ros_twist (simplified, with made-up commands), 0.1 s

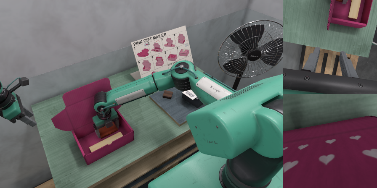R 637 83 23, 1 0 -100, 2 -100 0, 94. L 669 363 264, 4 -31 -95, -100 -3 -3, 44. Base. Camera 5 256 866, 63 -37 -68, -52 -85 -2

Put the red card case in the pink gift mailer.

right_twist: {linear: {x: 0.000, y: -0.001, z: -0.006}, angular: {x: 0.00, y: 0.00, z: 0.00}}
right_gripper: {position: 0.083}
left_twist: {linear: {x: 0.000, y: 0.000, z: 0.000}, angular: {x: 0.00, y: 0.00, z: 0.00}}
left_gripper: {position: 0.044}
cmd_vel: {linear: {x: 0.000, y: 0.000}, angular: {z: 0.00}}
